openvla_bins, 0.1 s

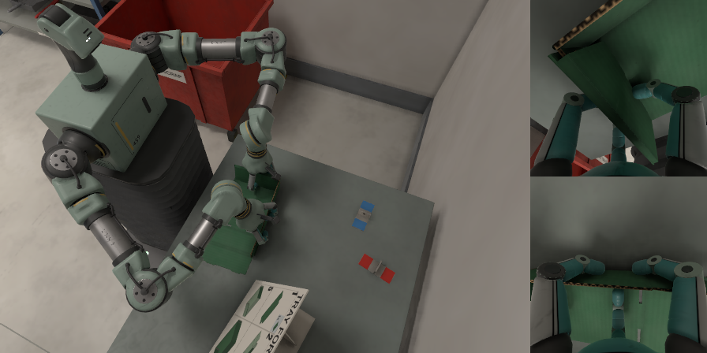R -2 150 1074, 40 40 83, -71 70 0, 41, tips 0 -29 132, 26 14 132, -24 13 130. L -23 9 1158, 1 56 83, -34 78 -52, 17, tips 0 28 133, 1 -7 129, -12 -7 126. Base. Camera 1867, -4 -50 -87

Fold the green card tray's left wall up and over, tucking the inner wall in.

128 128 128 128 128 128 75 128 128 128 128 128 128 128 128 128 128 128 128 128 128 128 6 128 128 128 128 128 128 128 128 128 128 128 128
